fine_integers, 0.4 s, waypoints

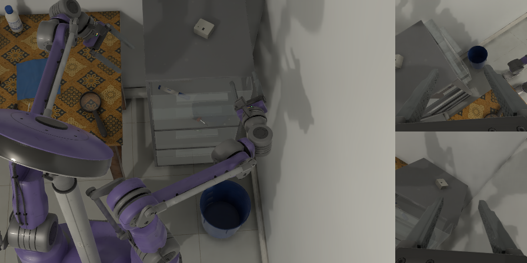R 430 -386 454, 93 22 -29, 33 -85 42, 62. L 496 -7 401, -13 -68 -72, -94 31 -12, 80. Camera -385 -280 1875, 41 1 -91, 10 -99 4
43000,-38613,45355,22773,8117,17890,6200,49558,-722,40139,14184,-20609,7118,8000

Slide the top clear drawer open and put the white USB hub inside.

42912,-37819,39225,19491,12302,17820,5700,53755,-5323,37516,11398,-25509,7064,8000
